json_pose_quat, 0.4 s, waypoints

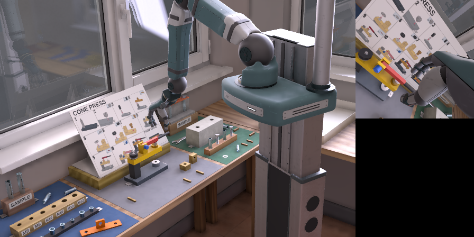R 191 -484 217, -7 -3 -100, 33 -94 0, 55, tips 15 12 124, 24 82 126, 6 81 125. Base. Camera 1033 1265 1070, -43 -81 -39, -87 49 -5
{"arm": {"position": [0.191, -0.484, 0.217], "rotation": [0.008, 0.985, 0.167, -0.035], "gripper": 0.055, "thumb": [0.015, 0.012, 0.124], "index": [0.024, 0.082, 0.126], "middle": [0.006, 0.081, 0.125]}, "base": [0.000, 0.000, 0.000]}

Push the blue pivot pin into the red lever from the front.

{"arm": {"position": [0.177, -0.445, 0.235], "rotation": [0.007, 0.986, 0.161, -0.034], "thumb": [0.015, 0.011, 0.124], "index": [0.024, 0.081, 0.126]}}
